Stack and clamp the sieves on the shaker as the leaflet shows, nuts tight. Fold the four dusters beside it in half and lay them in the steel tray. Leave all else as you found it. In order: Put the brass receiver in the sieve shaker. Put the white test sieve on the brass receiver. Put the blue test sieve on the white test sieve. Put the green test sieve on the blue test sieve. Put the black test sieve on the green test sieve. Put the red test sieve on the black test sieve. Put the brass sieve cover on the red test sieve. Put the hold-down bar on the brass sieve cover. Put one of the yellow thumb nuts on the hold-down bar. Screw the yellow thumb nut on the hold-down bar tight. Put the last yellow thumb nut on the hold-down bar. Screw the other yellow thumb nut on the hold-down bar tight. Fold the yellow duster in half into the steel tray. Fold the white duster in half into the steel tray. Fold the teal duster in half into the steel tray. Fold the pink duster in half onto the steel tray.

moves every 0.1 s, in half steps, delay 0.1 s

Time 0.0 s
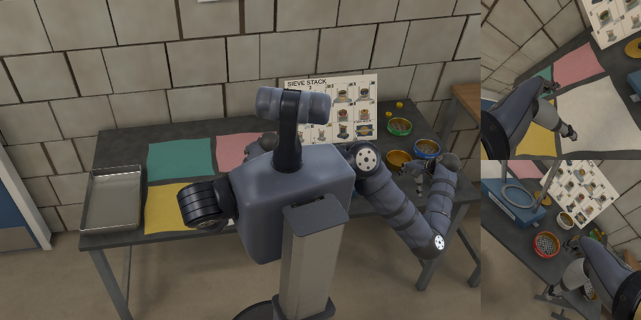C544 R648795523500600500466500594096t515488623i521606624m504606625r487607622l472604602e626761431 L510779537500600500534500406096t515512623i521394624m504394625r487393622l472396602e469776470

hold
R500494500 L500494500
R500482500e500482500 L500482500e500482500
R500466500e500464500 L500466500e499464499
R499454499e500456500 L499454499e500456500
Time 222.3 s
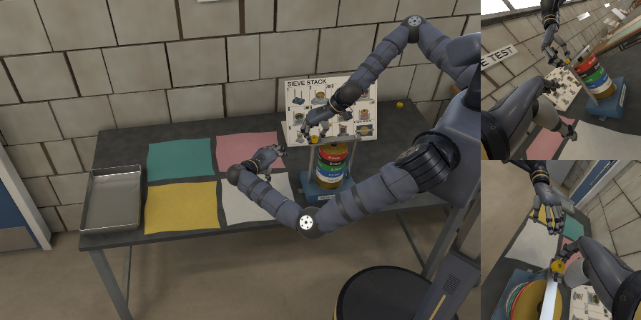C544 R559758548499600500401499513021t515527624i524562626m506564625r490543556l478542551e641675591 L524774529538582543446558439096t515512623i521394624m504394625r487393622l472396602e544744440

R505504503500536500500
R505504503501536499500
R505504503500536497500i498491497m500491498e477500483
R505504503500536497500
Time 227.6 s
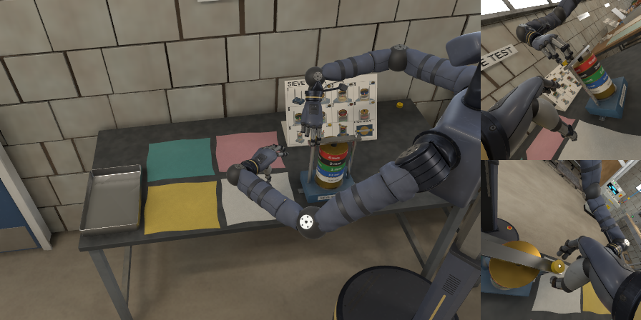C544 R559758548500600499493499400047t515516624i524578625m507578626r490540566l478539559e633701588 L524774529538582543446558439096t515512623i521394624m504394625r487393622l472396602e544744440

hold
hold
Ri500499500m500499500
Rt500505500i500495500m500494500
hold
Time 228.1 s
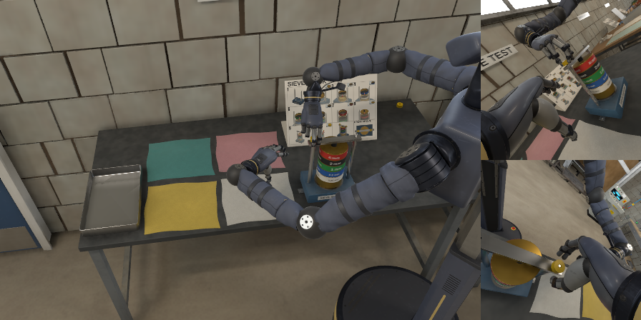C544 R559758548500600499496499400046t515516624i524577625m507578626r490540566l478539559e633701588 L524774529538582543446558439096t515512623i521394624m504394625r487393622l472396602e544744440

Ri500495500m500494500
Rt500504500i500495500m500494500
Rt500503500i500495500m500494500
Rt500503500i500495500m500494500
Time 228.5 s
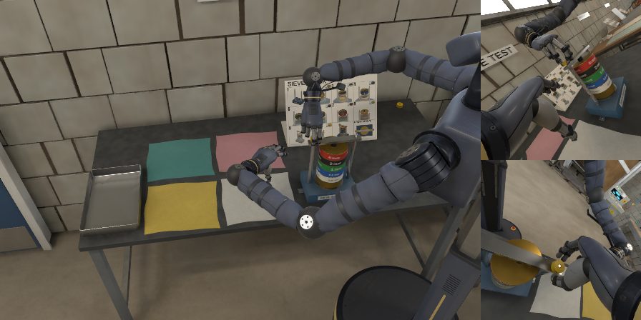C544 R559758548500600499496499400033t515522624i524571625m507569626r490540566l478539559e633701588 L524774529538582543446558439096t515512623i521394624m504394625r487393622l472396602e544744440

Rt500504500i500495500m500494500
Rt500504500i500495500m500494500
Rt500504500i500495500m500494500
Rt500499500i500495500m500499499
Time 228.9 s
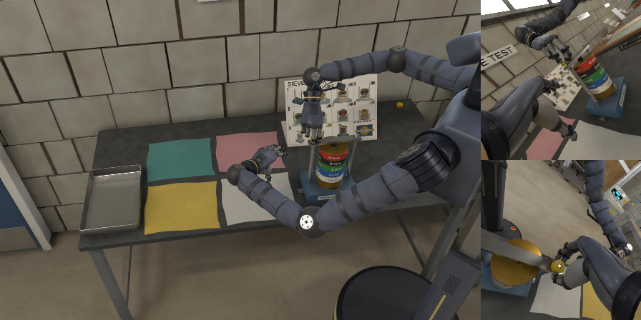C544 R559758548500600499496499400025t515525624i524565625m507564626r490540566l478539559e633701588 L524774529538582543446558439096t515512623i521394624m504394625r487393622l472396602e544744440

Rt500501500i500499500m500497499
Rt500508498i499497499m499494497r500500499
Rt501516496i499495498m499491497r500500497l501501498
Rt501517496i499493498l501501497
Rm500491497r500500497
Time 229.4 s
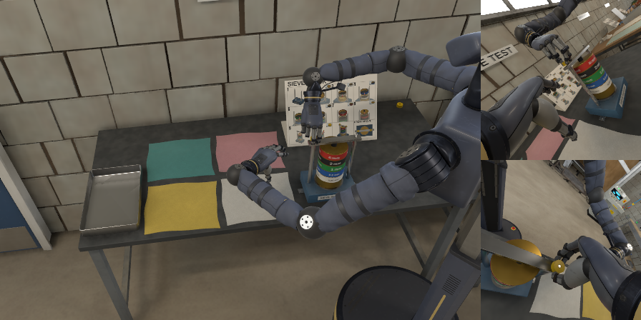C544 R559758548500600499496499400022t515526624i524563625m506563626r490540564l479539558e633701588 L524774529538582543446558439096t515512623i521394624m504394625r487393622l472396602e544744440

Rt501512497i499495498m500492497r500500497l501500498
Rr500500497l500500498
Rr500500497l500500498
Rt500512497r500500497l500500498
R500500500501506499500
R500502500501514499500r500501497l500501498
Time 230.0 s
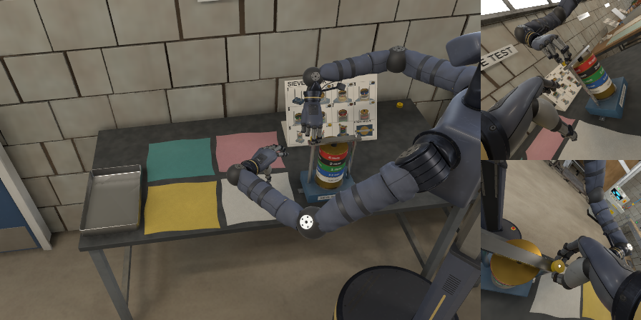C544 R559758548500600499495499400022t515526624i524563625m506563626r490540559l479540554e633701588 L524774529538582543446558439096t515512623i521394624m504394625r487393622l472396602e544744440

R500502500500524500500
R501502501500532500500
R501502501500540500500i499495499r499501499l500501499e533486524
R499502501500546500500t501513497l500501499
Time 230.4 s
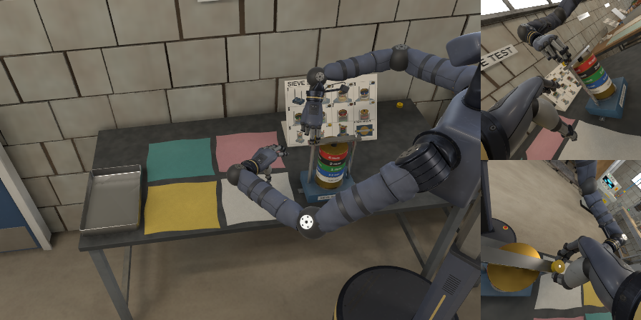C544 R559758548500600500475500403022t515526624i524563625m506563626r490541557l478541552e638700592 L524774529538582543446558439096t515512623i521394624m504394625r487393622l472396602e544745440

R499500501500550500500t502515497i499494499m499491497r499501499
R501500501500550500500t502517496i499493498m499490496r500501499
R500502503500550500500t502515496i499494498m500491496e526466517
R499502501500550500500t501513497m500491497r500501499
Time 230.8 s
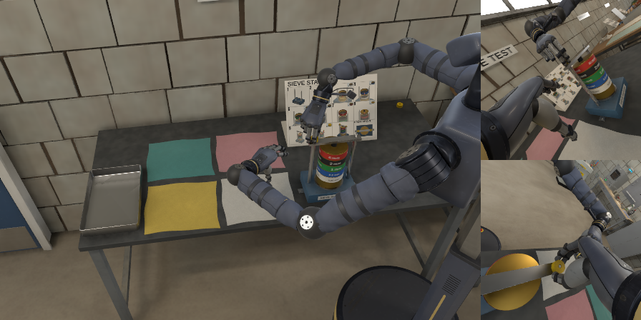C544 R559758548500600500441500419021t515526624i524563625m506563626r490542556l478542551e645694596 L524774529538582543446558439096t515512623i521394624m504394625r487393622l472396602e544745440

R499502501500552500500t501515496
R500502503500552500500t501513497i499495499
R501502501500550500500e496432490
R501502501500550500500t501515496i499494498
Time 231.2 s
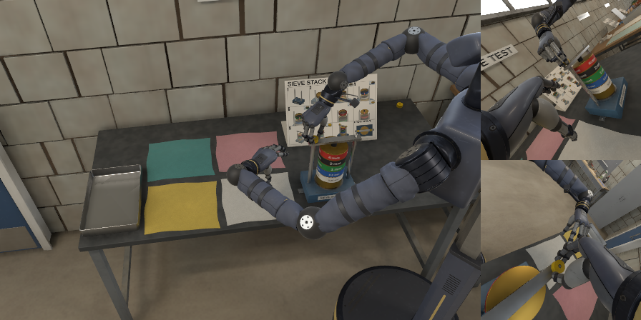C544 R559758548500600500415500448022t515526624i524563625m506563626r490543556l478542551e646682596 L524774529538582543446558439096t515512623i521394624m504394625r487393622l472396602e544745440

R501502501500552500500t501517496i499493498m499490496
R501504501500552497500t502517495m499489495
R501504501499552499500
R500502503500552500500i498492498
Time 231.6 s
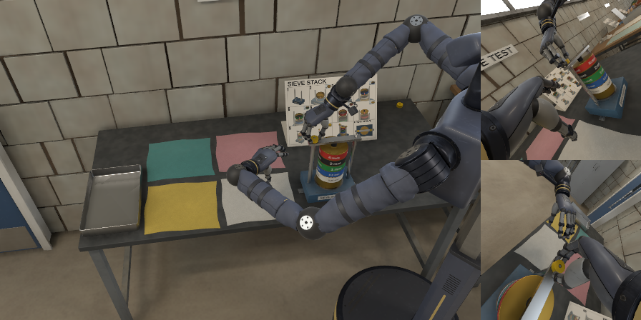C544 R559758548500600500401500484021t515527624i524563625m506563626r490543556l478542551e643675593 L524774529538582543446558439096t515512623i521394624m504394625r487393622l472396602e544745440

R500502503500552500500
R501502501500552500500
R501502501500552500500
R501502501501552499500e470506481
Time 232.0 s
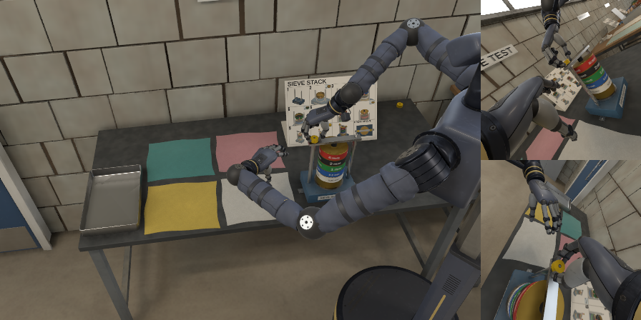C544 R559758549499600500403499522021t516526624i523563625m506563626r490543556l478542551e640679592 L524774529538582543446558439096t515512623i521394624m504394625r487393622l472396602e544745440

R501502501500550497500
R501502501499550499500
R501502501500552500500e465506473
R501504501501552499500t500517495m500490496
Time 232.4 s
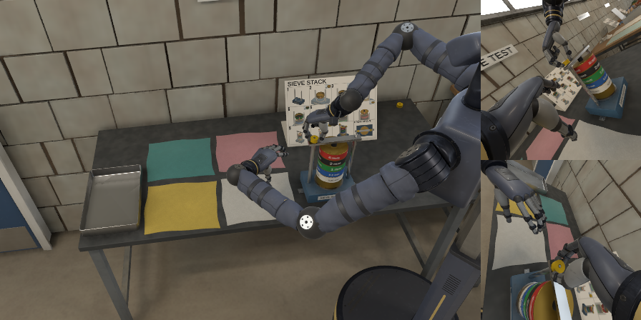C544 R559758549499600500418500558021t516526624i523563625m506563626r490543556l478542551e633680587 L524774529538582543446558439096t515512623i521394624m504394625r487393622l472396602e544744440

R501502501501548499500
R501502501499542499500
R501502501499534499500e478504479
R503502500501526499500
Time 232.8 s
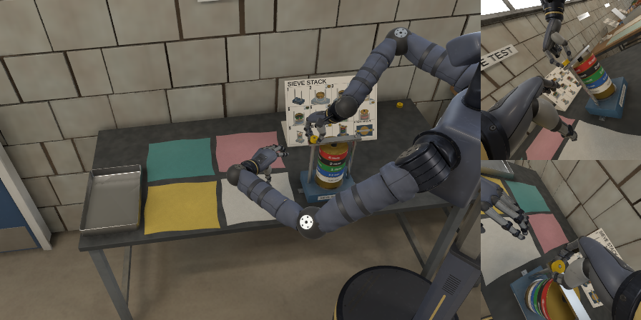C544 R559758549499600500443500582021t515526624i523562625m506562626r490543556l478542551e627681581 L524774529538582543446558439096t515512623i521394624m504394625r487393622l472396602e544744440

R503502500501516499500
hold
hold
Rt501517496i499493498m500491497
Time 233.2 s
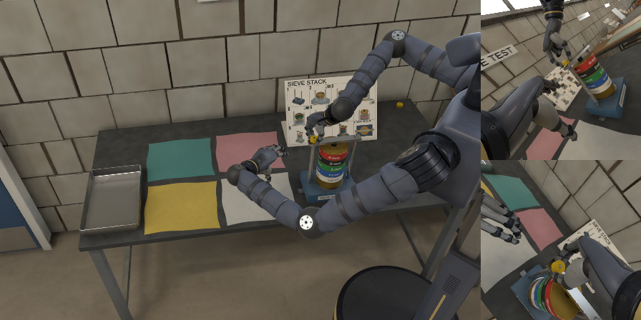C544 R559758549500600501451499587021t515526624i523562625m506563626r490543556l478542551e625681580 L524774529538582543446558439096t515512623i521394624m504394625r487393622l472396602e544745440

Rt500508499i500497499m500496499
Rt500499500i500501500m499500500
Rt500498500i500502500m500501500
Rt500497500i499503500m500503500
Rt500497500i499504500m500504500
Rt500492500i500511500m500511500r500498502l500499502
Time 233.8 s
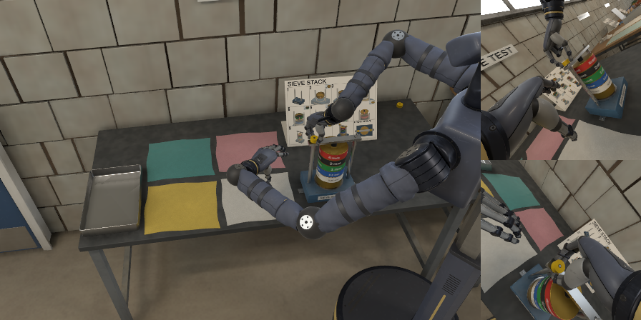C544 R559758549500600501451499587028t515523624i523566625m506566626r490543556l478542551e625682580 L524774529538582543446558439096t515512623i521394624m504394625r487393622l472396602e544745440

R500500500i500512500m500511499r500499504l501497503
Rt500496500i501509500r500497505l501498505
Rr500499506l500499503
Rr500500504l500500502
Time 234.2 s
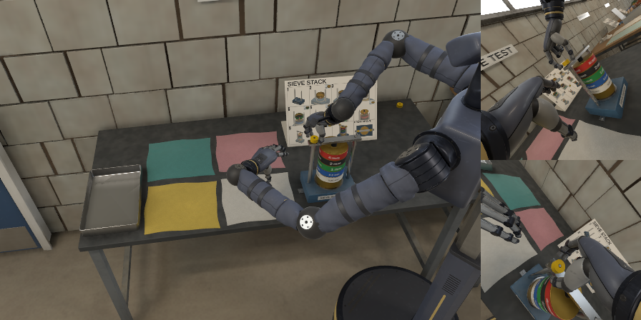C544 R559759549500600501451499587045t515517624i524577626m506576625r490540561l478539556e625682580 L524774529538582543446558439096t515512623i521394624m504394625r487393622l472396602e544745440

Rr500500504l500500502
R502498496r500500502
R502498496500492500500r500500502l501500502
R500500497500480500500r500500502l501500502
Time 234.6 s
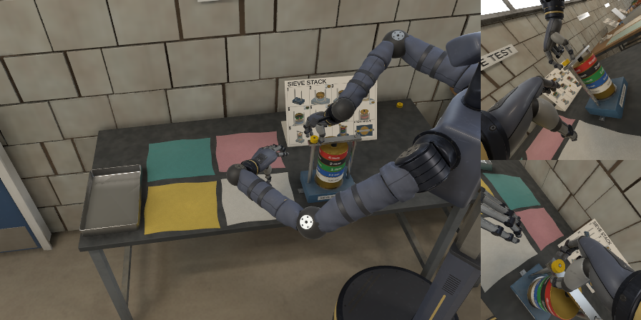C544 R559758548500600501449500586045t515517624i524577626m506577625r490540565l478539558e626682580 L524774529538582543446558439096t515512623i521394624m504394625r487393622l472396602e544745440

R500500500500468500500
R501500501499456501500e528490526
R501500501499444501500
R503498500500436500500
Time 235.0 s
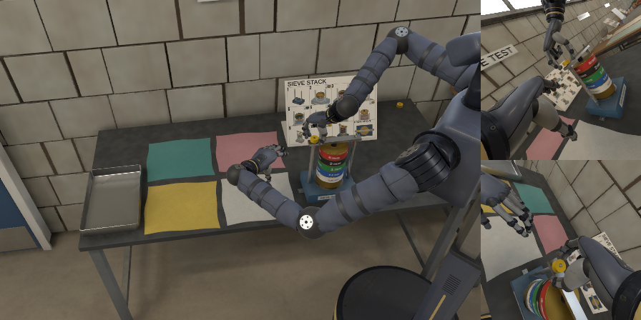C544 R559758548500600500424500565045t515517624i524577626m506577625r490540566l479539559e632680586 L524774529538582543446558439096t515512623i521394624m504394625r487393622l472396602e544744440

R501498499500432500500e544492533
R500500500500430500500
R501500501500430500500e542488526
R501500501497430500500
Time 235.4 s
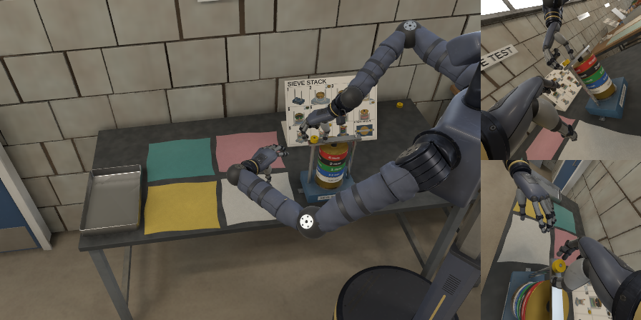C544 R559758548500600501401500517045t515517624i524577626m506577625r490540566l479539559e641678592 L524775529538582543446558439096t515512623i521394624m504394625r487393622l472396602e544745440

R500500500497434500500
R500500500499442501500e511474501
R500498500500446500500
R497498500500450500500
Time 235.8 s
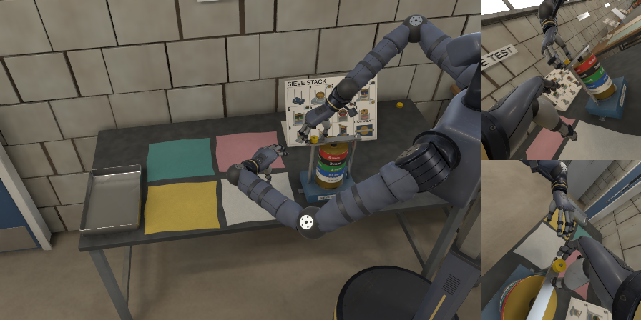C544 R560758548500600500404500471045t515517624i524577626m506577625r490540566l479539559e643673593 L524774529538582543446557439096t515512623i521394624m504394625r487393622l472396602e544745440

R497500500500452500500e513552521
R500500503500450500500e520584528
R501500504500442500500
R501502501500434500500
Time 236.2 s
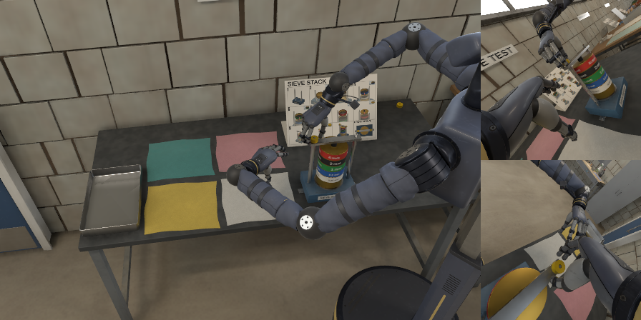C544 R559758549500600500423500436045t515517624i524577626m506577625r490540566l479539559e646688597 L524774529538582543446557439096t515512623i521394624m504394625r487393622l472396602e544745440

R501500499499430501500
R500500497499430501500
R499500499500430500500e458530471
R500500500500430500500
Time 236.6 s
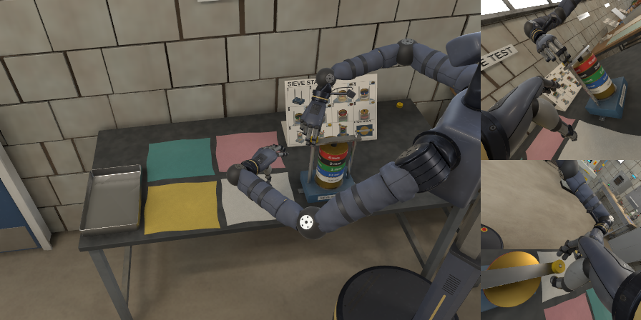C544 R559758548500600499466499406045t515517624i524577626m506577625r490540566l479539559e639699593 L524774529538582543446558439096t515512623i521394624m504394625r487393622l472396602e544744440

R500500500500438500500
R500500500501450501500
R500500500501464501500
R501500499501476499500e478494482
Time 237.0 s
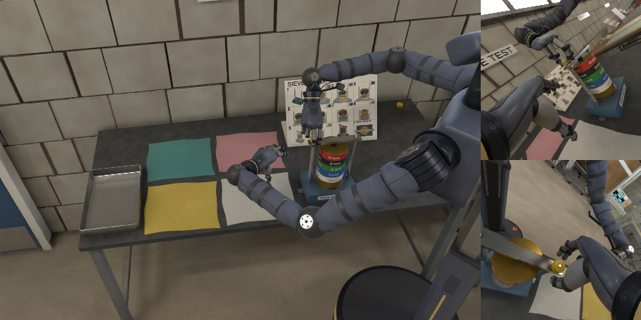C544 R559758548499600499504499400045t515517624i524577626m506577625r490540566l479539559e631702586 L524775529538582543446558439096t515512623i521394624m504394625r487393622l472396602e544744440

R501500499501488499500
hold
hold
hold
hold
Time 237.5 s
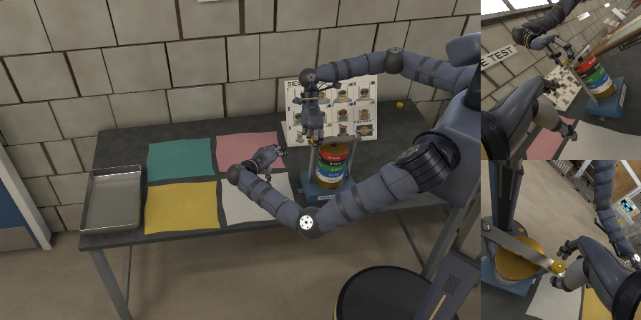C544 R559758548500600500509500400045t515517624i524577626m506577625r490540566l479539559e630701585 L524774529538582543446558439096t515512623i521394624m504394625r487393622l472396602e543745440

R500500500
R500502500
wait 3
Rt500505500i500495500m500495500
hold
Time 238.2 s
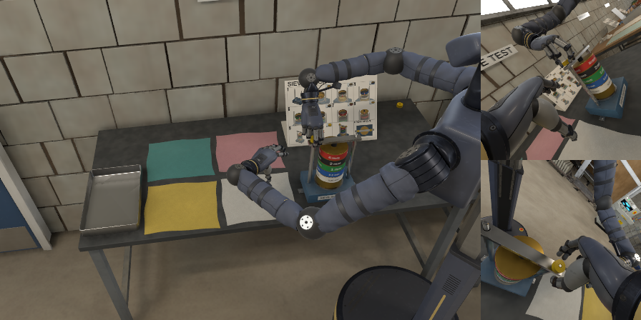C544 R559759548500600500509500400043t515518624i524576626m506576625r490540566l479539559e629701585 L524774529538582543446558439096t515512623i521394624m504394625r487393622l472396602e544745440

Rt500505500i500494500
Rt500504500i500494500m500495500
Rt500504500i500494500
Rt500504500i500494500m500496500
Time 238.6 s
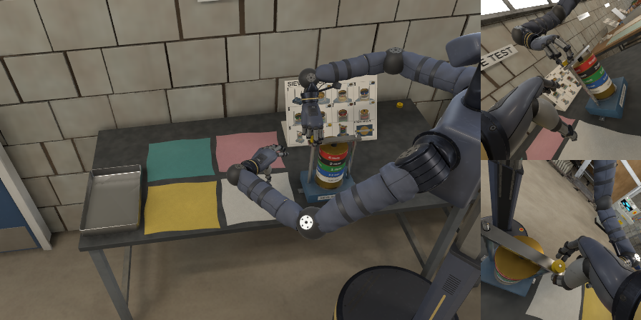C544 R559759548500600500509500400030t515523624i524568626m506569625r490540566l479539559e629701585 L524774529538582543446558439096t515512623i521394624m504394625r487393622l472396602e544745440

Rt500504500i500494500m500495500
Rt500505500i500494500
Rt501500500i500499500m500495500
Rm500495500
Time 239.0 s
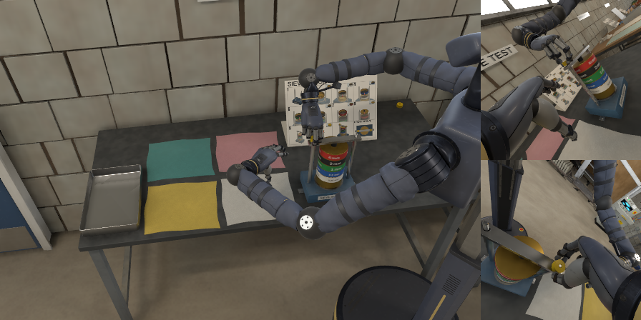C544 R559758548500600500509500400025t515524625i524565626m506564626r490540566l479539559e629701585 L524774529538582543446558439096t515512623i521394624m504394625r487393622l472396602e544745440

Rt500502499i499497499m501500500
Rt500510498i499493499m500499499r500500499
Rt501515497i499491498m500496498r500500497l500500498
Rt501515497m499495498l501500497
Ri499491497m499495498r500500497
Rm500495498r500500497l501501497
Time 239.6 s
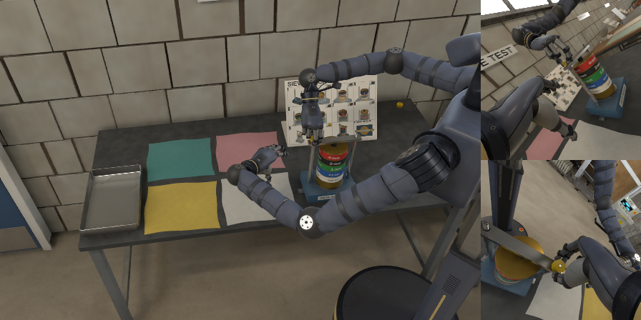C544 R559759548500600500509500400022t515527625i524564626m506564625r490540564l479539557e629701585 L524774529538582543446558439096t515512623i521394624m504394625r487393622l472396602e544745440

Rt501514496i498491497r500500497
Rm500495498r500500497l500500498
Rt502515496r500500497l500500498
R500500500500504500500i498490497l500500498
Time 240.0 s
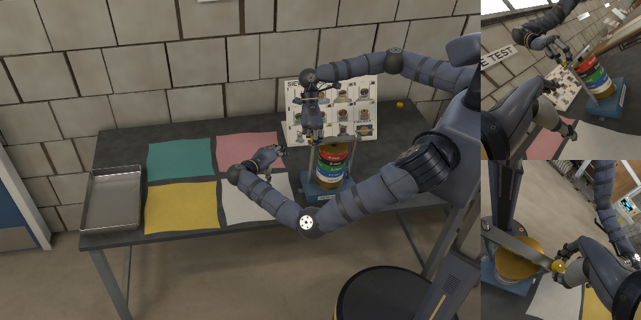C544 R559759548500600500509500400021t515527624i524564626m506563625r490540560l479540554e629701585 L524774529538582543446558439096t515512623i521394624m504394625r487393622l472396602e544745440

R500500500500512500500r500501497l500501498
R500500500500522500500t502516496
R500500500500532500500m500494498l500501499
R500500500500542500500r500501499l500501499
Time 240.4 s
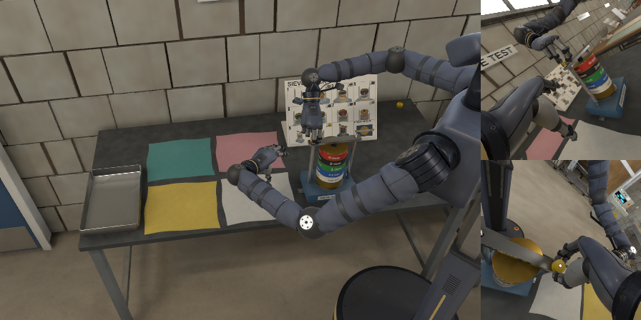C544 R559759548500600500493500400021t514527624i524563626m506563625r490541557l479541552e633701588 L524774529538582543446558439096t515512623i521394624m504394625r487393622l472396602e544745440

R500500500500548500500t503517496e537486529
R500500500499552501500
R500500500499552501500r499501499
R500500500500552500500
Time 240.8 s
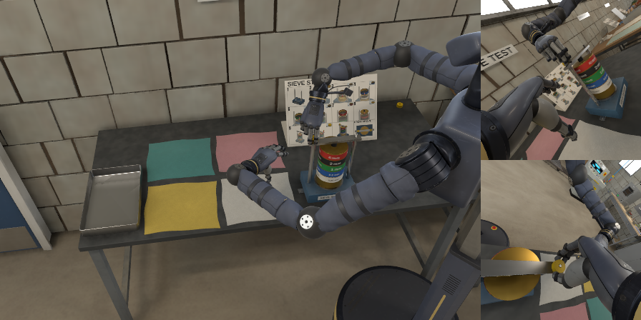C544 R559759548500600499456499410021t514527625i524563626m506563625r490542557l478541551e641698594 L524774529538582543446558439096t515512623i521394624m504394625r487393622l472396602e544744440

R500500500500554500500e525464518
R500500500500554500500
R500500500500554500500
R500500500500554500500
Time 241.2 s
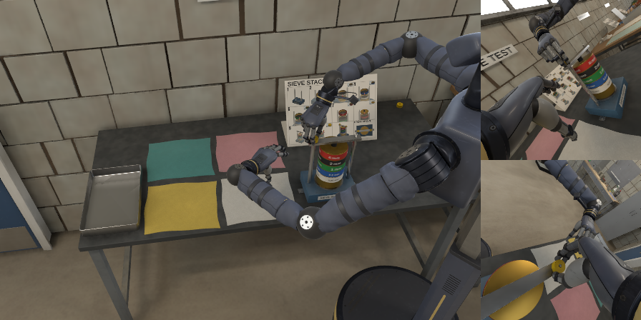C544 R559759548500600500424500435021t513527625i524563626m506563625r490542556l478541551e646689597 L524774529538582543446558439096t515512623i521394624m504394625r487393622l472396602e544745440

R499500501500554500500e494426487
R500502500500554500500e485434481
R500502500500554500500t504517495i498489497r500501499e495470491
R500502500499554499500t505518495m500493497
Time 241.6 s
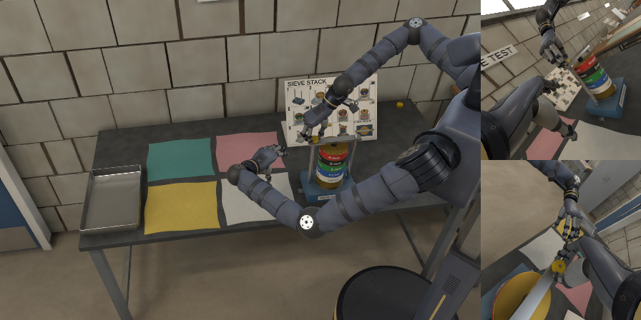C544 R559759548500600500405500470021t513527624i524563626m506564625r490542556l478541551e644677594 L524774529538582543446558439096t515512623i521394624m504394625r487393622l472396602e544744440

R500502500499554499500
R499502501500554500500
R500502500500556500500
R500502500501556499500
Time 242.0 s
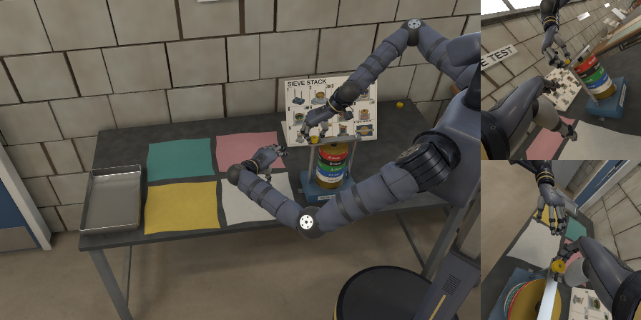C544 R559759549499600499400499505021t514527625i524563626m507563625r490543556l478541551e643679594 L524774529538582543446558439096t515512623i521394624m504394625r487393622l472396602e544745440

R500502500501554499500e470506481
R500502500501554499500
R500502500501556499500
R500502500500554500500
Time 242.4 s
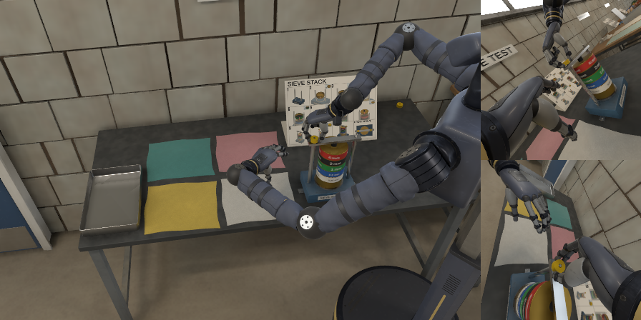C544 R559759549499600500411499545021t514527625i524563626m507563625r490543556l478541551e637681590 L524774529538582543446557439096t515512623i521394624m504394625r487393622l472396602e544745440

R500502500499554499500e463506471
R500502500500552497500
R500502500501546499500
R500502500500540497500
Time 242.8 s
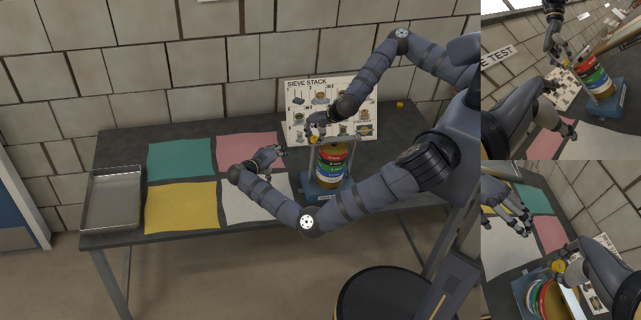C544 R559759549499600501438499578021t514527625i524563626m507563625r490543556l478541551e629683583 L524774529538582543446558439096t515512623i521394624m504394625r487393622l472396602e544744440

R500502500499530499500
R500502500499520499500
Rt506519494m499493497
hold
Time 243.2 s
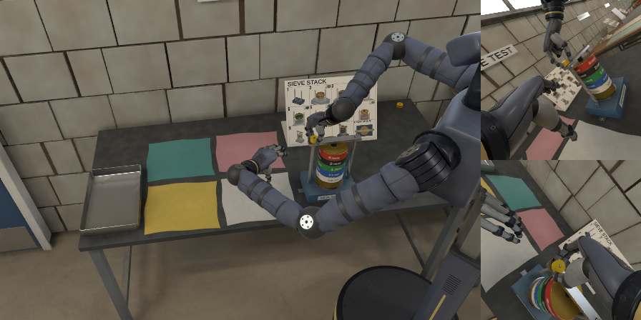C544 R559759549499600500451500587021t514527625i524563626m506563625r490543556l478541551e626684581 L524774529538582543446558439096t515512623i521394624m504394625r487393622l472396602e544744440

hold
Rt503510498i499494499m500496499
Rt500501500i500499500m501500500
Rt500499500i500501500m501502500
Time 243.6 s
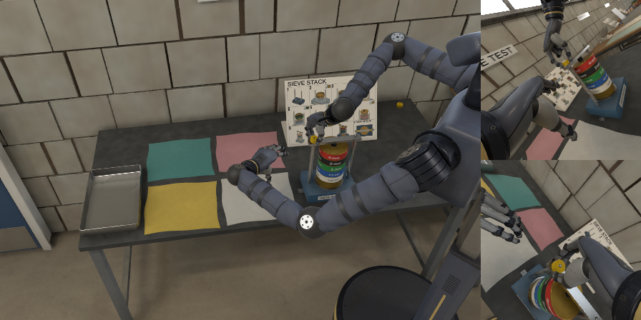C544 R559759549499600500451500587021t514527625i524563626m506563625r490543556l478541551e626684581 L524774529538582543446558439096t515512623i521394624m504394625r487393622l472396602e544744440

R500502500t500498500i500503500m500503500
Rt500497500i500504500m500504500
Rt500494500i500510500m500507500r500499502l500499502
Rt501491500i500512499m500510500r500498504l500499503
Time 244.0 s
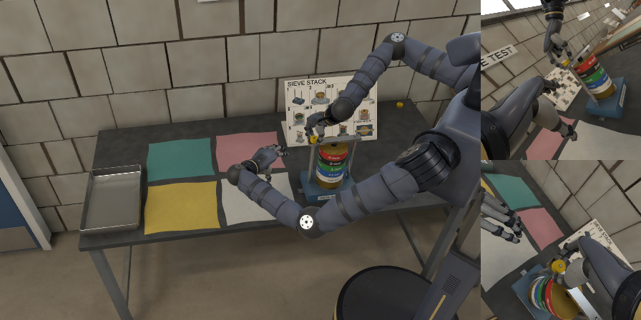C544 R559759549500600500451500587030t514523625i524568626m506568625r490543556l478541551e626684581 L524774529538582543446558439096t515512623i521394624m504394625r487393622l472396602e544744440

Rt501493499r500499503
Ri500504499m500505500r500499506l501499505
Rt501499500
Rr500500504l500500503
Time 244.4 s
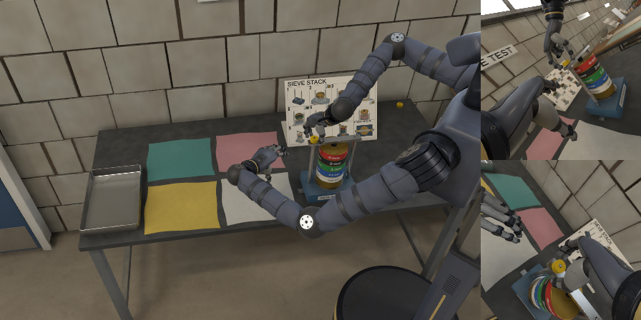C544 R559759549500600500451500587045t515516624i524577625m506576625r490541562l479540557e626684581 L524774529538582543446558439096t515512623i521394624m504394625r487393622l472396602e544744440

Rr500500502l500500502
Rr500500502
R501500499
R502498496500496500500l501500501e500490497
R502498496500484500500r500499501
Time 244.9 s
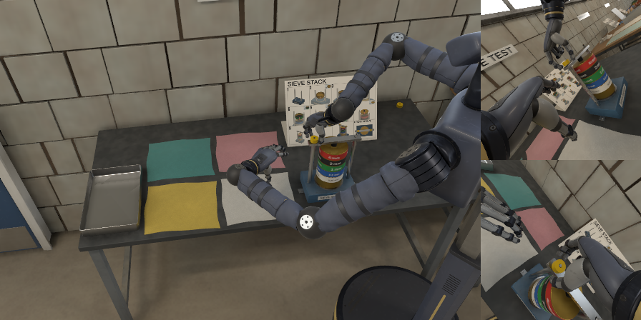C544 R559759548500600500450500586045t515516625i524577625m506576625r490541565l478540559e626684581 L524775529538582543446557439096t515512623i521394624m504394625r487393622l472396602e544745440

R501500499500470500500
R501500501500458500500l500499501
R501500501500446500500
R501500501500436500500e542488535
